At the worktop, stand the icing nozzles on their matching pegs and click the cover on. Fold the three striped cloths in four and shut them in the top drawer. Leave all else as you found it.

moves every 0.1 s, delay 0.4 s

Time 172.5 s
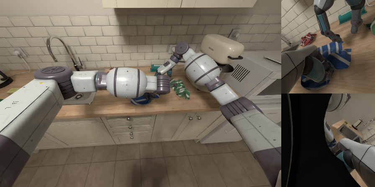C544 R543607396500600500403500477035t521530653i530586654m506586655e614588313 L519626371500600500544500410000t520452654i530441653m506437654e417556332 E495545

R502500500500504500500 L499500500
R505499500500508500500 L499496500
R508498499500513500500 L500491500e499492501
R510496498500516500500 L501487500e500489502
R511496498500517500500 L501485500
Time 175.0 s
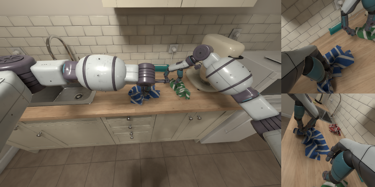C544 R560602392500600500414500552035t521530653i530586654m506586655e637587292 L510608367500600501507501400000t520451654i530441654m505437654e396542325 E495545

R500500499
hold
hold
L495500496500503500500
L490499492499506500500
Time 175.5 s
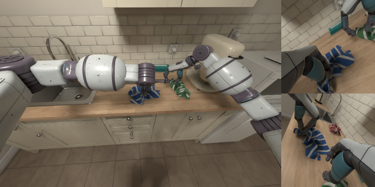C544 R559602392500600500414500551035t521530653i530586654m506586655e637588292 L510608367500600500507500400000t520451654i530441654m505437654e396542325 E495545

L484499488499509500500e476494487
L481498486500512500500
L479499484500513500500
L479500484499513500500
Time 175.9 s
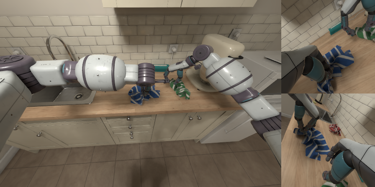C544 R559602392500600500414500551035t521530653i530586654m506586655e637588292 L508608365500600500504500400000t520451654i530441654m505437654e393542324 E495545

L480499484499513500500
L480499484500513500500
L480500484500513500500e470495476
L480500484499512500500e471494476
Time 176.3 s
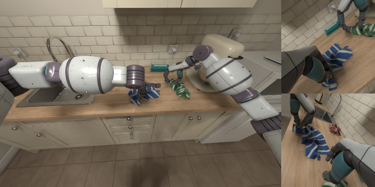C544 R559603392500600500414500551035t521530653i530586654m506586655e637588292 L500608360500600500487500401000t520451654i530441654m505437654e381541317 E495545

L480500484499512500500e472496475
L480502484499512500500e473498474
L480502484499511499500e474498473
L481503484499511499500
